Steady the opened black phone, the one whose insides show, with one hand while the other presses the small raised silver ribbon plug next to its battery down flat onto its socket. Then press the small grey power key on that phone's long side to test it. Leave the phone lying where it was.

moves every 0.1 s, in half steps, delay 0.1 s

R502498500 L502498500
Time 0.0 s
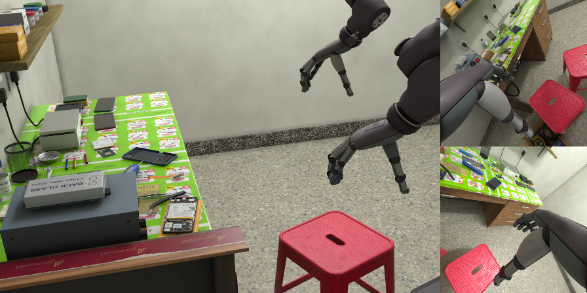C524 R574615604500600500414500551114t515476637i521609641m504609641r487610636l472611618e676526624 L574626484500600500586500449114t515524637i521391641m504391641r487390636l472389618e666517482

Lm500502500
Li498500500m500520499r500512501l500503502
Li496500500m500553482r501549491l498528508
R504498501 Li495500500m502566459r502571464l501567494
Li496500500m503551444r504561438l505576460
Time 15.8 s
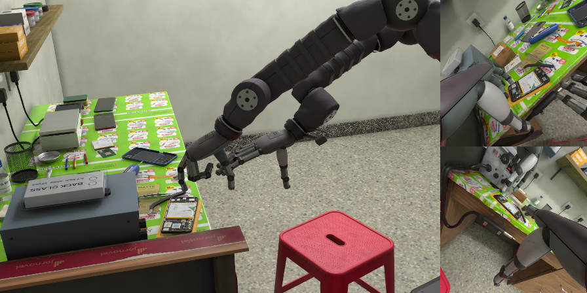C524 R524660551475597495405475480114t515475637i527659610m504665621r482661611l458636596e631573604 L489644522500600500600500497064t515513639i515403641m507465580r491468570l478469562e596545523

done
